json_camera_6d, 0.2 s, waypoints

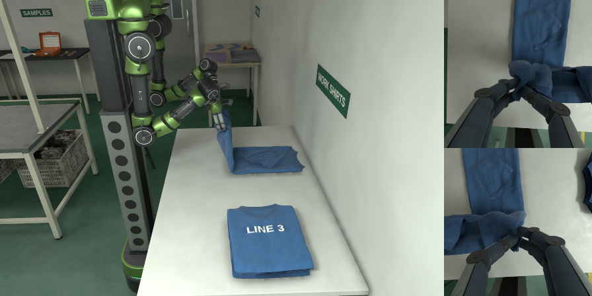R -2 -102 1540, 26 84 48, 2 49 -87, 0, tips 0 -8 144, 12 6 146, -12 5 147. L -10 -201 1716, 26 85 46, 2 48 -88, 0, tips 0 8 144, 12 -5 148, -12 -4 146. Base. Camera 927, -3 -87 -49
{"right": {"position": [-0.002, -0.102, 1.540], "rotation": [0.966, -0.235, -0.106, 0.024, 0.493, -0.870], "gripper": 0.000, "thumb": [0.000, -0.008, 0.144], "index": [0.012, 0.006, 0.146], "middle": [-0.012, 0.005, 0.147]}, "left": {"position": [-0.010, -0.201, 1.716], "rotation": [0.965, -0.237, -0.111, 0.017, 0.477, -0.879], "gripper": 0.000, "thumb": [0.000, 0.008, 0.144], "index": [0.012, -0.005, 0.148], "middle": [-0.012, -0.004, 0.146]}, "base": [0.000, 0.000, 0.000]}

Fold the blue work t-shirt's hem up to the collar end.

{"right": {"position": [0.024, -0.119, 1.531], "rotation": [0.960, -0.257, -0.115, 0.025, 0.486, -0.874], "gripper": 0.000, "thumb": [0.000, 0.021, 0.126], "index": [0.012, -0.017, 0.132], "middle": [-0.012, -0.021, 0.131]}, "left": {"position": [0.015, -0.218, 1.707], "rotation": [0.959, -0.255, -0.123, 0.017, 0.484, -0.875], "gripper": 0.000, "thumb": [0.000, -0.020, 0.126], "index": [0.012, 0.022, 0.132], "middle": [-0.012, 0.021, 0.132]}, "base": [0.000, 0.000, 0.000]}
